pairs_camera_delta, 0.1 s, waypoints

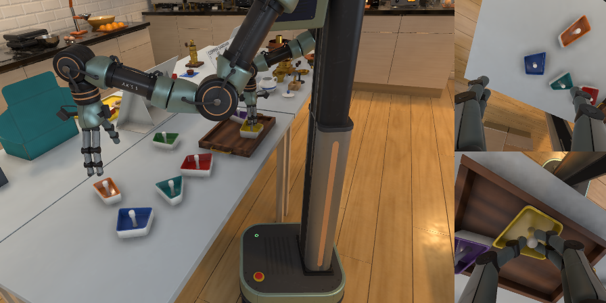R 106 -134 1363, 9 85 52, 10 51 -86, 10, tips 0 -14 145, 12 14 146, -12 13 146. L -314 5 794, 7 85 53, 4 -53 85, 126, tips 0 75 145, 12 -74 147, -12 -74 147. Base. Camera 686, -7 -85 -53

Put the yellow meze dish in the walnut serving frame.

R: position x=-2 y=-25 z=-16 grip=+33 thumb thumb_x=+0 thumb_y=-17 thumb_z=+0 index index_x=+0 index_y=+17 index_z=+0 middle middle_x=+0 middle_y=+18 middle_z=+0 | L: position x=+0 y=-1 z=+0 rotation rx=+0.0 ry=+0.0 rz=+0.1 | base forward=+0 left=+1 turn_left=+0.0
